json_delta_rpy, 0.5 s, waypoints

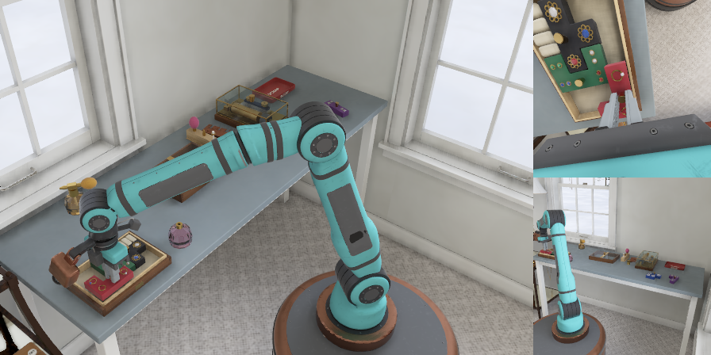R 219 708 838, 1 0 -100, -91 -42 -1, 13. Base. Camera -862 846 1956, 70 -38 -61, -46 -89 2

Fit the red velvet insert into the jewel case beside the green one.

{"arm": {"position": {"x": -0.7, "y": 0.3, "z": -14.3}, "grip": 0.00}, "base": {"forward": 0.0, "left": -0.1, "turn_left": 0.0}}
